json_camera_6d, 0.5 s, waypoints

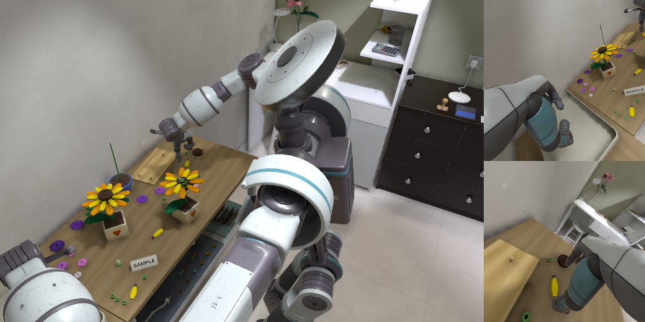R -280 -40 1907, 1 76 65, 42 -59 69, 54, tips 21 8 153, 21 110 155, 9 54 93. L -532 327 1039, 0 77 64, 67 47 -57, 14, tips 24 -34 133, 26 -82 135, 9 -54 93. Base. Camera 1271, 0 -77 -64
{"right": {"position": [-0.280, -0.040, 1.907], "rotation": [-0.908, -0.266, 0.322, 0.418, -0.588, 0.692], "gripper": 0.054, "thumb": [0.021, 0.008, 0.153], "index": [0.021, 0.110, 0.155], "middle": [0.009, 0.054, 0.093]}, "left": {"position": [-0.532, 0.327, 1.039], "rotation": [0.740, -0.430, 0.517, 0.672, 0.474, -0.568], "gripper": 0.014, "thumb": [0.024, -0.034, 0.133], "index": [0.026, -0.082, 0.135], "middle": [0.009, -0.054, 0.093]}, "base": [0.000, 0.000, 0.000]}

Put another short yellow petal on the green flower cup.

{"right": {"position": [-0.279, -0.027, 1.908], "rotation": [-0.682, -0.466, 0.564, 0.731, -0.451, 0.511], "gripper": 0.027, "thumb": [0.024, 0.026, 0.134], "index": [0.025, 0.089, 0.136], "middle": [0.009, 0.054, 0.093]}, "left": {"position": [-0.531, 0.327, 1.040], "rotation": [0.740, -0.431, 0.516, 0.672, 0.473, -0.569], "gripper": 0.014, "thumb": [0.024, -0.034, 0.133], "index": [0.026, -0.082, 0.135], "middle": [0.009, -0.054, 0.093]}, "base": [0.000, 0.000, 0.000]}
